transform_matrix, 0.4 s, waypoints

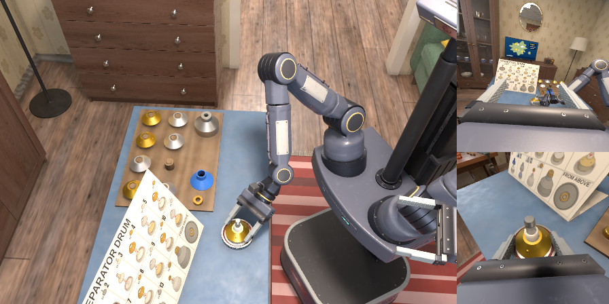R 534 -27 35, 77 28 -57, 35 -94 0, 74. L 300 288 412, 77 -64 -7, -63 -77 8, 110. Base. Camera 816 534 1213, -25 -57 -78, -91 41 0
right matrix: 0.536 0.346 0.770 0.534 0.200 -0.938 0.282 -0.027 0.820 0.003 -0.572 0.035; gripper: 0.074
left matrix: 0.107 -0.633 0.767 0.300 0.020 -0.770 -0.638 0.288 0.994 0.084 -0.069 0.412; gripper: 0.110
base: 0.000 0.000 0.000

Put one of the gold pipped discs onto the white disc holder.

right matrix: 0.536 0.346 0.770 0.534 0.200 -0.938 0.282 -0.027 0.820 0.003 -0.572 0.032; gripper: 0.088
left matrix: 0.106 -0.633 0.767 0.300 0.020 -0.770 -0.638 0.288 0.994 0.083 -0.069 0.412
